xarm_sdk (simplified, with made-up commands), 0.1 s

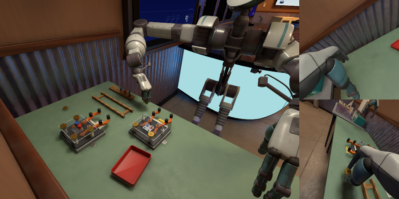R 507 -360 59, 0 1 -100, 52 86 0, 11, tips 21 36 153, 23 80 155, 9 55 79. L 810 219 242, 1 0 -100, -100 0 -1, 119, tips 21 14 152, 30 -130 154, 6 -130 154. Base. Camera 1167 80 600, -70 -43 -56, -55 84 4
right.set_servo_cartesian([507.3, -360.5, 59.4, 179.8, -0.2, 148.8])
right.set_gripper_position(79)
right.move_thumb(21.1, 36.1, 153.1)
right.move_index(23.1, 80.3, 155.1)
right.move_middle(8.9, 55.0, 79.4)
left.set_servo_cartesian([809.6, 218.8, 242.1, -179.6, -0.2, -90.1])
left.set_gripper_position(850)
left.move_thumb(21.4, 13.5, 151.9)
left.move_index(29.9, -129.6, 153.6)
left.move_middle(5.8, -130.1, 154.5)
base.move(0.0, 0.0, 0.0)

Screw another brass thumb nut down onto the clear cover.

right.set_servo_cartesian([551.2, -334.3, 83.8, 180.3, -0.4, 147.3])
right.set_gripper_position(0)
right.move_thumb(22.1, 42.8, 151.9)
right.move_index(24.2, 73.8, 153.7)
right.move_middle(9.0, 56.0, 79.4)
left.set_servo_cartesian([810.8, 219.2, 240.9, -179.7, -0.3, -90.1])
base.move(-0.1, 0.1, 0.0)
